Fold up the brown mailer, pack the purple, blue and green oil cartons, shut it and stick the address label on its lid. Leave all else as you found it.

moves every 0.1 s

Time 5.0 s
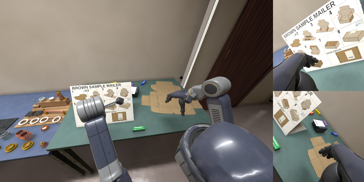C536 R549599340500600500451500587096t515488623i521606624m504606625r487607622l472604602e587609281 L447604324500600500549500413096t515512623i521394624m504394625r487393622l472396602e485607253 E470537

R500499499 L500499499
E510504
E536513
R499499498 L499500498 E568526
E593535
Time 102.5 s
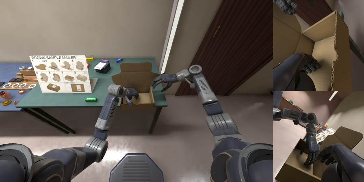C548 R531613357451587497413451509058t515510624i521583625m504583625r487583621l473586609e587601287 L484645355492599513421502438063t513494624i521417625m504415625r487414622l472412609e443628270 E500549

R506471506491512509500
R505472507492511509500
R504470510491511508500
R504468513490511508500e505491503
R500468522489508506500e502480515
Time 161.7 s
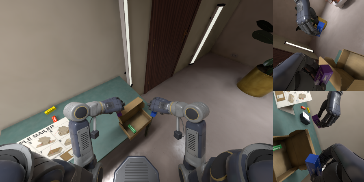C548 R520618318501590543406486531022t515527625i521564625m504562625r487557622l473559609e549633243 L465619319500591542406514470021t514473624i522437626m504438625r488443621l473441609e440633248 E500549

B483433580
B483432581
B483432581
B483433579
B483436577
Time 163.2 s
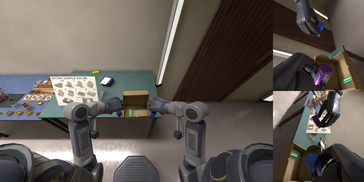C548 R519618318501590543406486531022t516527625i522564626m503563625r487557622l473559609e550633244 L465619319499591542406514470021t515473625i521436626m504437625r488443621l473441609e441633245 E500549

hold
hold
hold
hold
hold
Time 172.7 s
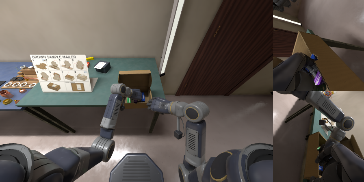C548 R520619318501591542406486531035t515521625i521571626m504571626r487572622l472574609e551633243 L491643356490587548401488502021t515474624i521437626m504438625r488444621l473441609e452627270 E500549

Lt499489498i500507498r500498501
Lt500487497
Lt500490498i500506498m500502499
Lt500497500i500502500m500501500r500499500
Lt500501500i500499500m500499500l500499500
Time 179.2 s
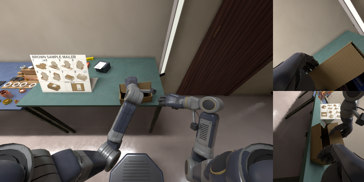C548 R540621326501591542406486531065t515507624i521587625m504587626r487587621l473588610e558632248 L488613359493588547509548412052t515487625i521420625m504420625r488420621l472418609e459628263 E500549

L500512492511499503500t501493499i500503500m500502500r500505500l500505500
Lt500492499i500504500
L499501500r500501500l500504500
Lt500493499i500505500m500503500r500501500
Lm500503500l500502500
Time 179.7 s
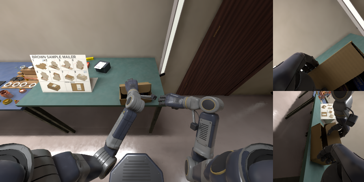C548 R540621326501591542406486531065t515507624i521587625m504587626r487587621l473588610e558632248 L488615358492584553508553416047t515484624i521421626m504421625r488422622l472424609e454630258 E500549

L499503499502500501500
L500508497506499502500t500497500i500503500
L500512495509499502500t500499500m500502500
L500513494510499503500i500502500m500501500
L500513494510498503500t500499500
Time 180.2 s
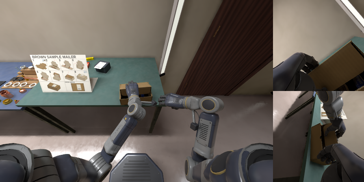C548 R540621326501591542406486531065t515507624i521587625m504587626r487587621l473588610e559632248 L488618356488576564507565424047t515484624i521422626m504422626r488423622l472425609e449632252 E500549

L500514494510498503500i500501500
L500512495505499501500t500499500
L499505497494501498500
L498500499485502496500t500499500
L498498500482502495500
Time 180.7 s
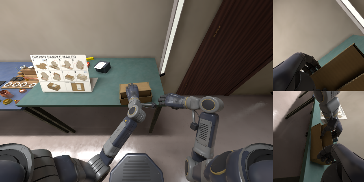C548 R540621326501591542406486531065t515507624i521587625m504587626r487587621l473588610e559632248 L488622354490581558508559420049t515486625i521421626m504421625r488423622l472425609e448633251 E500549

L499499500482501495500
L499499500482501495500
L499500500481502496500
L499502499481501497500
L500505498481500497500t500501500i500498500m500499500r500497500l500493500
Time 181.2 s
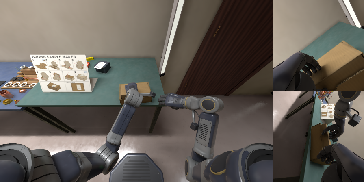C548 R540621326501591542406486531065t515507624i521587625m504587626r487587621l473588610e559632248 L488623353497596527510528404047t515484625i521423626m504421625r488423622l472425609e457629261 E500549

L500507497482500498500
L500508497482500498500
L500510497481500498500
L500509498485500498500m501502500
L499504499492500499500
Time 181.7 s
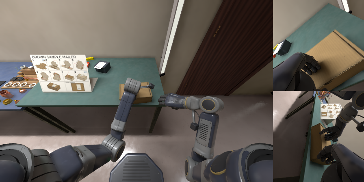C548 R540621326501591542406486531065t515507624i521587625m504587626r487587621l473588610e558632248 L489626351500600498510498401050t515485625i521420625m504420625r488421622l472418610e464623271 E500549

Li500501500
hold
hold
R502492502 L497485504504500501500t500498500i500501500r500501500l500501500
R506485504 L494469511509500502500t500493499i500503500m500502500
R507482504 L493470520514501503500t500499500m499501500e504495506
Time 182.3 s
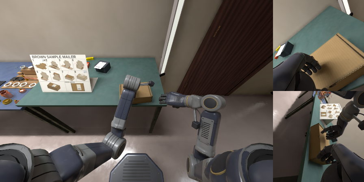C548 R541618327501591542406487531065t515507624i521587625m504587626r487587621l473588610e562631251 L488620354499600503510503401047t515483624i521420625m505421625r488421622l472419609e466621274 E500549

R507482504e521491514 L492482525517501504500
R506482503e521490514 L492489528519501504500t500503500
R506483503 L492492528519501504500
R503489502 L492493528519501504500
L492492528519501504500
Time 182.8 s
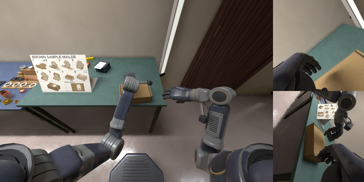C548 R545610329501591542406486531065t515507624i521587625m504587626r487587621l473588610e571626258 L484613370492593535506536407047t515484624i521422625m504422625r488421622l472419609e462623272 E500549

L492492528519501504500
L492492529520501503500
L491493529519500503500
L491493529519500504500
L492493529519501504500
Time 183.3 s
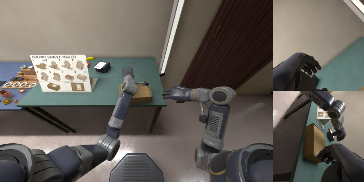C548 R545610329501591542406486531065t515507624i521587625m504587626r487587621l473588610e571626258 L479609388486575565502566425047t515484624i521422625m504422625r488421622l472419609e458625271 E500549

L492493529520501504500
L492492529520501504500
L493494527518501504500
L496496516511501502500
hold
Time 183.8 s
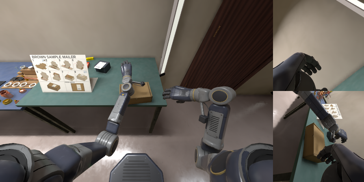C548 R545610329501591542406486531065t515507624i521587625m504587626r487587621l473588610e571626257 L476606403484551585495585448047t515484624i521422625m504422625r488421622l472419609e456624275 E500549

hold
hold
hold
hold
L498499499
hold
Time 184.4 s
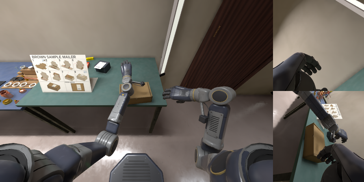C548 R545610329501591542406486531065t515507624i521587625m504587626r487587621l473588610e571626257 L476605403484550585496586449047t515484624i521422625m504422625r488421622l472419609e456624275 E500549

hold
hold
L499499499 B503501502
B511506507
B524512514
B535518520
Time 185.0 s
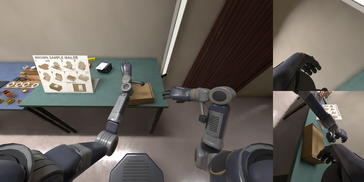C548 R544610330501590543406486531065t515507624i521587625m504587626r487587621l473588610e570627260 L475604404484550585495586449047t515484624i521422625m504422625r488421622l472419609e454624277 E500549

B544522525
B549525528
B551526530
B548525529
B543523526
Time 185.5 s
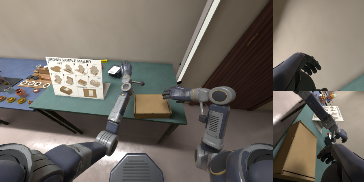C548 R545610329501591542406486531065t515507624i521587625m504587626r487587621l473588610e570626260 L476605403484550585496586448047t515484624i521422625m504422625r488421622l472419609e454624277 E500549

B535518521
B525513514
B512506507
hold
hold
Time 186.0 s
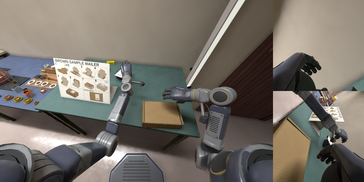C548 R545610328501591542406487531065t515507624i521587625m504587626r487587621l473588610e572626256 L476605402484550585496586448047t515484624i521422625m504422625r488421622l472419609e456624273 E500549

hold
hold
hold
hold
hold
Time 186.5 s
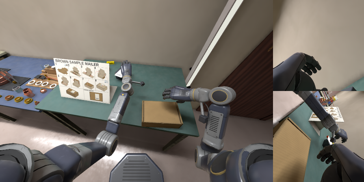C548 R545610329501591542406486531065t515507624i521587625m504587626r487587621l473588610e571626257 L476605403484550585496586448047t515484624i521422625m504422625r488421622l472419609e456624275 E500549

hold
hold
L498502499t500499500i500501500m500501500r500501500
L492513496t500491500i500509500m500509500r500509500l500508500
L486525493t500497500i500501500m500501500r500506500l500507500
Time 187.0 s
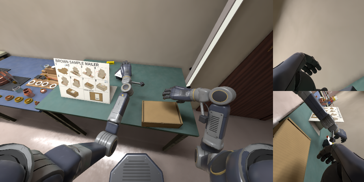C548 R545610329501591542406486531065t515507624i521587625m504587626r487587621l473588610e571626257 L475607402484550585496586449043t515482624i521424626m504424625r488424622l472421610e454625274 E500549

L483531491t501492499i500504499m500502499r500506500l500507500
L482532491t500497500i500506500m500505500r500505500
L483532491i500505500m500505500l500505500
L484530493t500498500i500504500m500504500
L484523502t500501500i500501500
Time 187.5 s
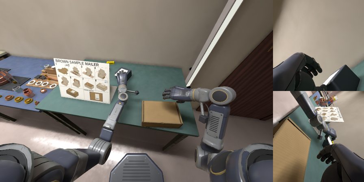C548 R545610329501591542406486531065t515507624i521587625m504587626r487587621l473588610e571627258 L466625398484550585496586449030t515476624i521431625m504431625r488432622l472430610e447629267 E500549

L484515511t500494499i500504500m500502500
L486508517t500498500i500501500m500502500
L490504518t500496500i500502500
L494500515t501491498i500505498m500503499
L497499510t500499500i500501500m500501500
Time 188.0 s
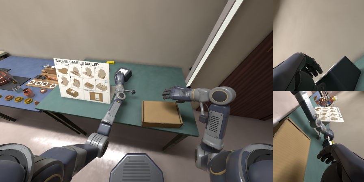C548 R545610329501591542406486531065t515507624i521587625m504587626r487587621l473588610e571626257 L460630406484550585496586449021t516471624i521435625m504433625r488433622l472431610e444626274 E500549

Lt499503501i500498501
hold
L500499499i500498500
Lt500501500
Lt500495500i500506500m500504500r500504500l500505500
Li500505500r500505500l500506500
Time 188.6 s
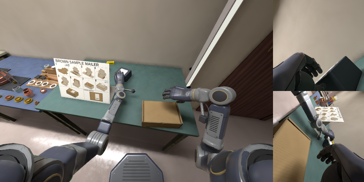C548 R545610329501591542406486531065t515507624i521587625m504587626r487587621l473588610e571627257 L460630408484550585496586449023t515472624i521434625m504434625r488433622l472432610e444625276 E500549

Lt500495500i500505500m500505500r500505500l500506500
Lt500495500i500506500m500505500r500505500l500506500
Lt500496500m500505500r500505500l500506500
Lt500496500i500506500m500505500r500505500l500506500
Lt500495500i500506500m500505500r500505500l501506500
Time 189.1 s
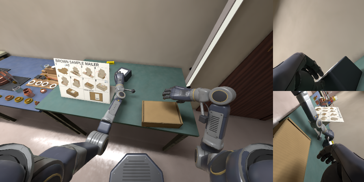C548 R545610329501591542406486531065t515507624i521587625m504587626r487587621l473588610e571627257 L460630408484550585496586449008t515465624i521443626m504442625r488441622l472441610e444625276 E500549

Lt500495500i500506500m500505500r500505500l501505500
Lt500495500i500501499m500505500r500505500
Lt500497500i499502499m500502500r500505500l500502499
Lt501493497i499508497m501501499r500506500l500504499
Lt502487495i499513496m501502498
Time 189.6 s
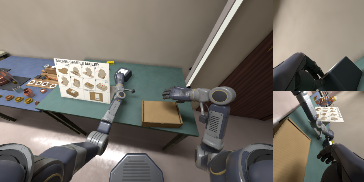C548 R545610329501591542406486531065t515507624i521587625m504587626r487587621l473588610e571626258 L460629408484550585496586449001t515461625i521444626m504446626r488449622l473448609e444625276 E500549

Lt502483493i499515495m501504497
Lt502485494m500504498r500503498
Lr500504498
hold
hold
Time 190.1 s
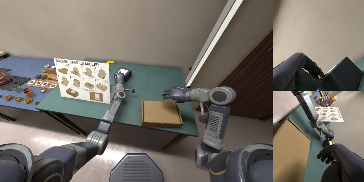C548 R545610329501591542406486531065t515507624i521587625m504587626r487587621l473588610e571627258 L460629408484550585496586449000t515459624i522446626m504448624r487451622l473451609e444625276 E500549

L501489499499499500500
L502474500499498500500t501486495
L504463502500496500500
L505459503501495500500e525492508
L507457500500494500500e527491508
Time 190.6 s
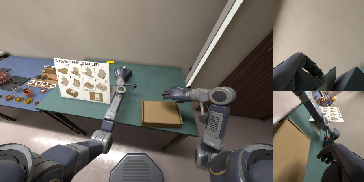C548 R545610329501591542406486531065t515507624i521587625m504587626r487587621l473588610e571626257 L461618409480550584498586449000t515458623i521448626m504448624r487454621l473451609e451624277 E500549

L510459493499493500500e524493504
L514472476498495499500e518501489
L519486459497498499500
L521493451496499499500
L521494450496498499500
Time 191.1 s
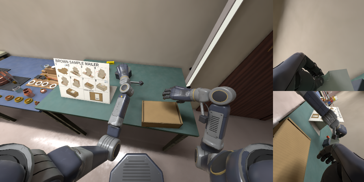C548 R545610329501591542406486531065t515507624i521587625m504587626r487587621l473588610e571627258 L469603394475554580503583445000t515458623i521448626m504447625r487454621l473451609e459626269 E500549

L521495451495498499500
L522496451495499499500m500504498
L522495451496499499500
L522495450496499499500
L521495450495498499500
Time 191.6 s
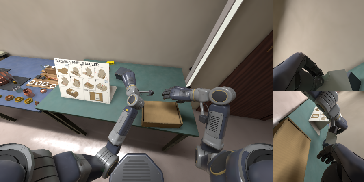C548 R545610329501591542406486531065t515507624i521587625m504587626r487587621l473588610e571626258 L481601368475561575506579439000t515458623i521448626m504447625r487454621l473451609e457630257 E500549

L520495454496498499500
L512496471498499499500
hold
hold
L499500500
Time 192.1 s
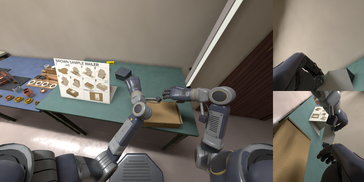C548 R545610330501591542406486531065t515507624i521587625m504587626r487587621l473588610e571626258 L487600355474564572508576436000t515458623i521448626m504447625r487454621l473451609e456631254 E500549

hold
L496499497505500502500
L491499496510500504500
L488499496512500504500
L488499497513500504500
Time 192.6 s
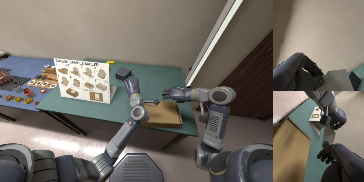C548 R545610329501591542406486531065t515507624i521587625m504587626r487587621l473588610e571626258 L485599355472556578505582443000t515458623i521448626m504447625r487454621l473451609e451632250 E500549

L489500497513500504500
L491500497512500504500
L494499498507500503500
hold
hold
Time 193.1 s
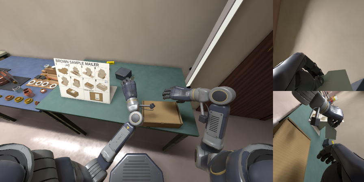C548 R545610329501591542406486531065t515507624i521587625m504587626r487587621l473588610e571627258 L480598354469539587500591459000t515458623i521448626m504447625r487454621l473451609e445633246 E500549

hold
Lt501488495i499512495m501505497 B499498501
B495491505
B490481510
B485471515
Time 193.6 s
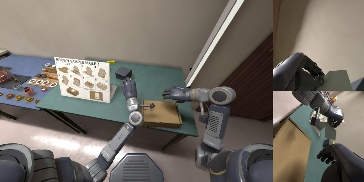C548 R545610329501591542406487531065t515507624i521587625m504587626r487587621l473588610e573626257 L481599354469540586500591458000t515459623i523449626m504447624r487454621l473451609e446633245 E500549

B481462519
B477454523
B474448527
L501500499 B472444529
B471442530
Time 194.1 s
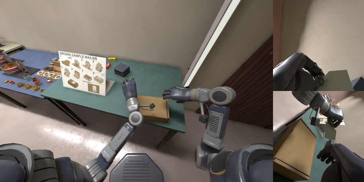C548 R545610329501591542406486531065t515507624i521587625m504587626r487587621l473588610e572627258 L480598354469539587500591459000t515459623i523449626m504447624r487454621l473451609e445633246 E500549

B471441531
B471442531
B472444529
B474448526
B478454523
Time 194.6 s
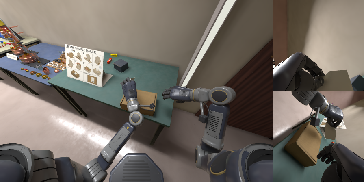C548 R545610330501591542406486531065t515507624i521587625m504587626r487587621l473588610e571627258 L480598354469539587500591459000t515459623i523449626m504447624r487454621l473451609e444633247 E500549

B481462520
B485471516
B490480511
B495490505
hold
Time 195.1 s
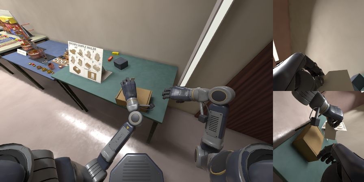C548 R544610330501591542406486531065t515507624i521587625m504587626r487587621l473588610e570626259 L480598354469539587500591459000t515459623i523449626m504447624r487454621l473451609e444633247 E500549

hold
hold
hold
hold
hold
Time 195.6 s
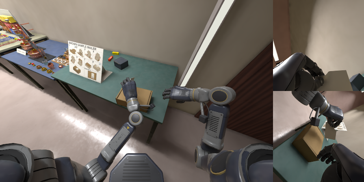C548 R545610329501591542406486531065t515507624i521587625m504587626r487587621l473588610e571627258 L480599354469539587500591459000t515459623i523449626m504447624r487454621l473451609e445633246 E500549

hold
hold
R490499508496500499500 L503508502
R481498517492501499500 L507516505501501500500
R476498521490501499500 L505518505
